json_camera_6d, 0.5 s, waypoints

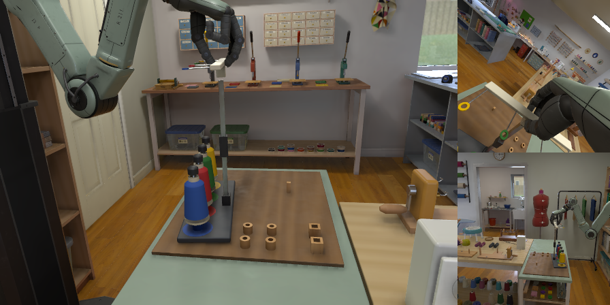R -20 -210 744, 17 94 28, 98 -15 -9, 17, tips 20 38 149, 31 74 150, 8 74 150, -14 52 67. Camera 1282, -4 -95 -31
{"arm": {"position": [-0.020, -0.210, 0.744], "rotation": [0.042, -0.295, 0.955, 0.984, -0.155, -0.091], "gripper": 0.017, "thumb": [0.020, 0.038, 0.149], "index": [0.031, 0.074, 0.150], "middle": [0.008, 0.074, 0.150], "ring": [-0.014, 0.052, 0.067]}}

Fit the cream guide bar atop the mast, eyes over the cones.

{"arm": {"position": [-0.020, -0.199, 0.747], "rotation": [0.042, -0.293, 0.955, 0.984, -0.154, -0.090], "gripper": 0.002, "thumb": [0.022, 0.047, 0.147], "index": [0.030, 0.070, 0.149], "middle": [0.008, 0.070, 0.149], "ring": [-0.014, 0.051, 0.068]}}
